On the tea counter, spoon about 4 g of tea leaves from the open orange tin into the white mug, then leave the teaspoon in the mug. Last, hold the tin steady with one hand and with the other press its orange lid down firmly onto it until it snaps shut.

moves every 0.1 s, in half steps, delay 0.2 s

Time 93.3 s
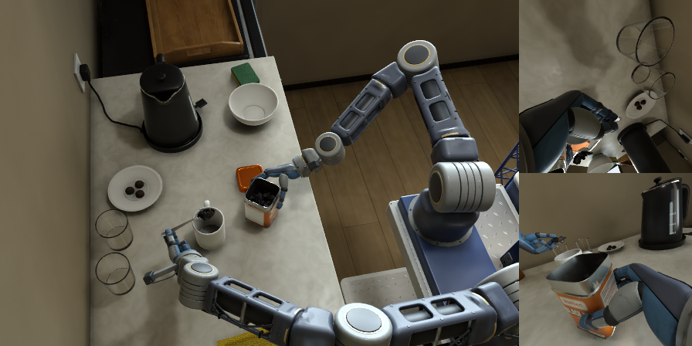C557 R506782416460546420411500545071t513499605i518584606m504581605r490579602e608732488 L449759379456502590495400500000t512467604i520458605m504457605r492464547e545718307

hold
hold
hold
L503492499499502508500
L504486500495502517500
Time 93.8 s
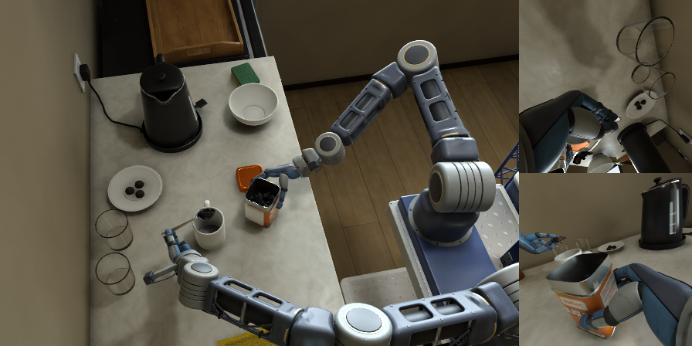C557 R506782416460546420411500545071t513499605i518584606m504581605r490579602e608732488 L449759379456502590495400500000t512467604i520458605m504457605r492464547e545718307

L506480500492502527500
L507478503487502534500e512480479
L511476504487502538500
L513478505487502538500
L515478506487502538500
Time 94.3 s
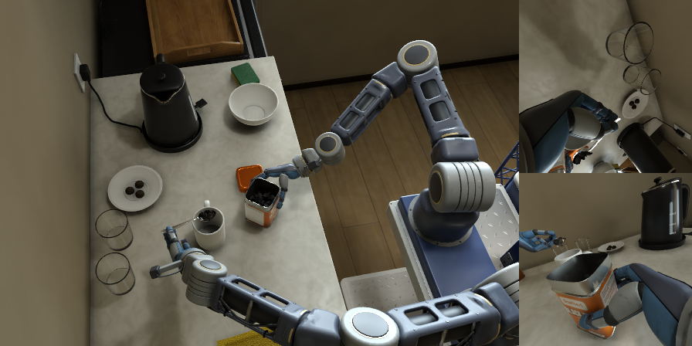C557 R506782416460546420411500545071t513499605i518584606m504581605r490579602e608732488 L450756379457500590513401506000t512467604i520458605m504457605r492464547e547714304

L515478506487502538500
L517480505488502536500
L520484508488502536500
L522484509487502538500
L525486508487502538500
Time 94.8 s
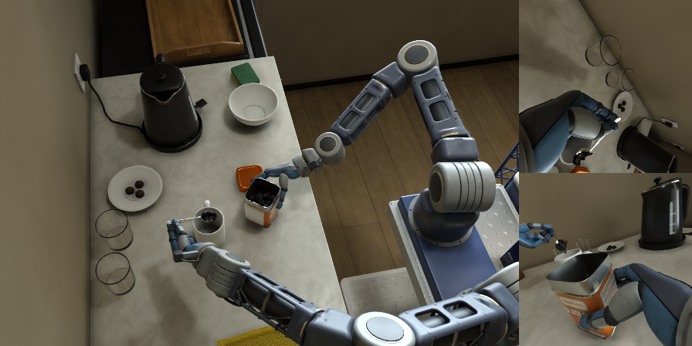C557 R506782416460546420411500545071t513499605i518584606m504581605r490579602e608732488 L454751381460496591546412516000t512467604i520458605m504457605r492464547e551707300

L525486508487502538500
L527488508488502536500
L528492511488502536500t504483493i497509496
L528494511487502538500e504474527
L528496511487502538500e502480527
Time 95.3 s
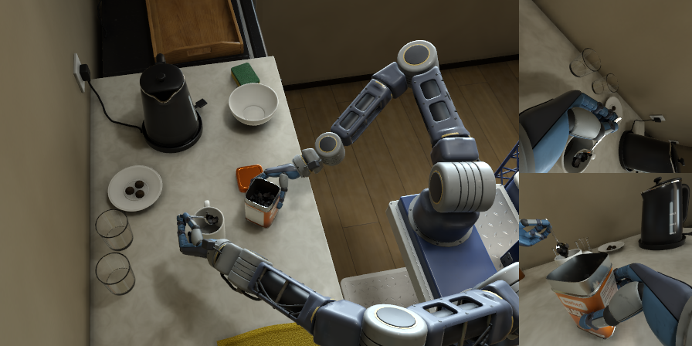C557 R506782416460546420411500545071t513499605i518584606m504581605r490579602e608732488 L460748383463493593573436524000t512467604i520458605m504457605r492464547e554699302

L531498510488502536500
L531500508488502536500
L531502510487502538500
L531504510489502534500
L527506508488502530500
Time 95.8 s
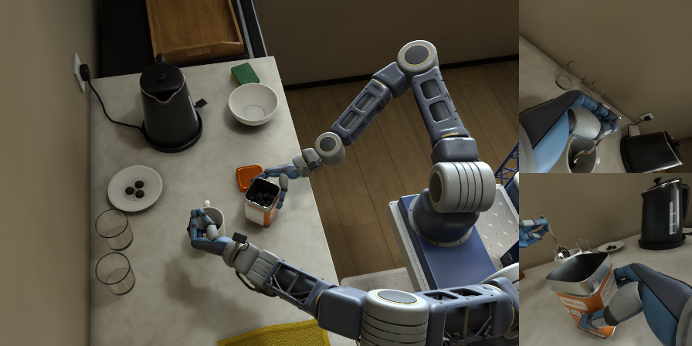C557 R506782416460546420411500545071t513499605i518584606m504581605r490579602e608732488 L467747386468492594590467528000t512467604i520458605m504457605r492464547e554695307

L521504506490502524500
L517504505495502519500
hold
L504498500499500504500
hold
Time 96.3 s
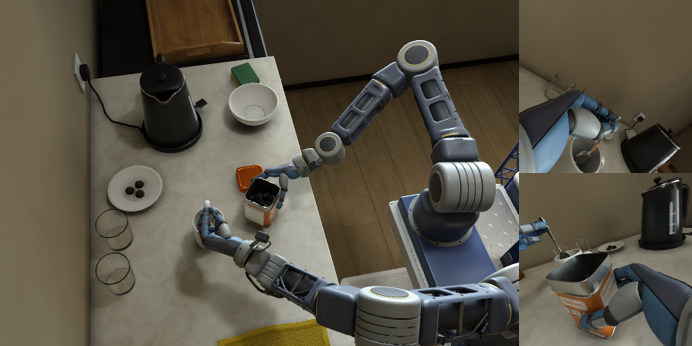C557 R506782416460546420411500545071t513499605i518584606m504581605r490579602e608732488 L473749388471493596596493528000t512467604i520458605m504457605r492464547e553697310

L502498501
hold
hold
L503498499
hold
hold
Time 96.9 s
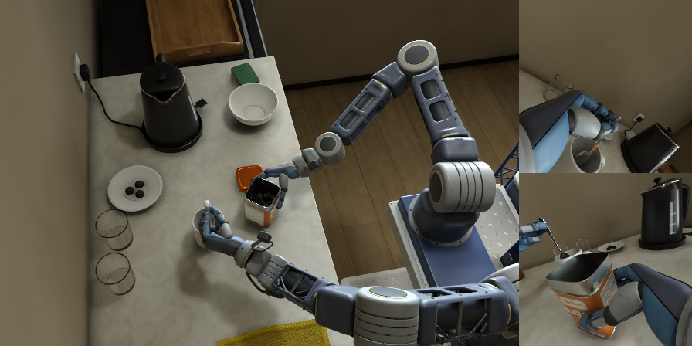C557 R506782416460546420411500545071t513499605i518584606m504581605r490579602e608732488 L473749388471493596596495528000t512467604i520458605m504457605r492464547e552698310

hold
L494500498503500493500
L486504499506502485500
L475508497509502478500
L471512497509504471500t504483493m500508496
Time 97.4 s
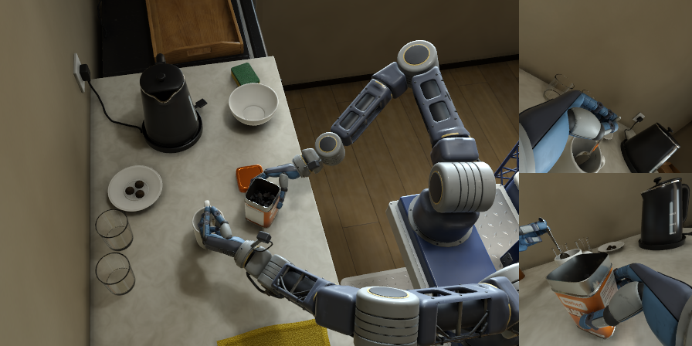C557 R506782416460546420411500545071t513499605i518584606m504581605r490579602e608732488 L473749388471493596596493528000t512467604i520458605m504457605r492464547e552698310

L469516496511504468500
L471520497510504469500
L481528499508502475500
L489532500504502484500
L497532501
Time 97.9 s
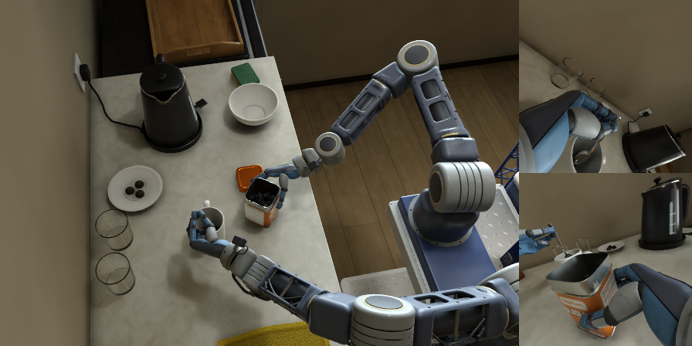C557 R506782416460546420411500545071t513499605i518584606m504581605r490579602e608732488 L465754388473492596591467523000t512467604i520458605m504457605r492464547e551702307

L502530501501500498500
L506526502e491516507
L504518500e493510506
L504508500
hold
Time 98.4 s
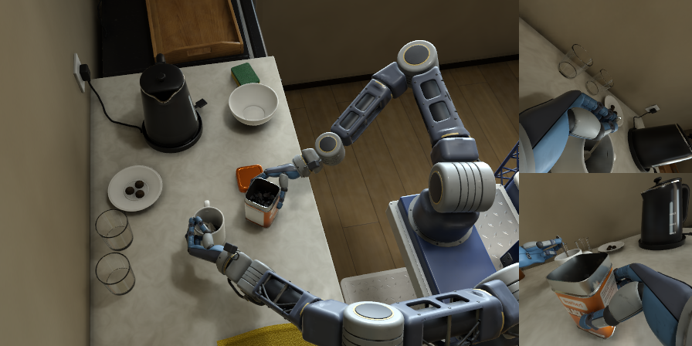C557 R506782416460546420411500545071t513499605i518584606m504581605r490579602e608732488 L464762388473492596589460522000t512467604i520458605m504457605r492464547e548709306

hold
hold
hold
Lt502491497i499505498m500504498
Lt500499500i500501500m500501500
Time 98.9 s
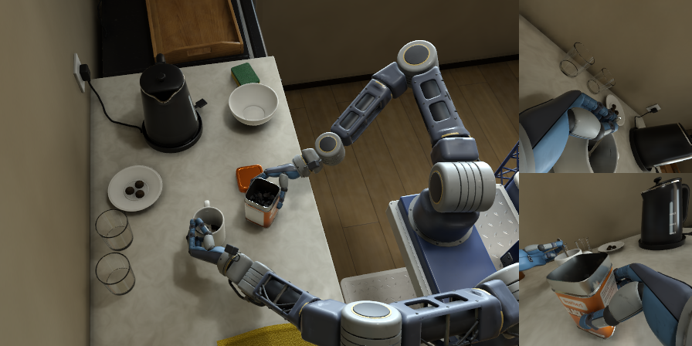C557 R506782416460546420411500545071t513499605i518584606m504581605r490579602e608732488 L464764388473492596589460522000t512467604i520458605m504457605r492464547e548709307

Lt500502500i500498500m500498500
Lt500504500i500496500m500496500
Lt501509499i500490499m500490499r500501502
Lt501517499i500480499m500483499r500501504
Lt501512500i500483500m500486500r500502505
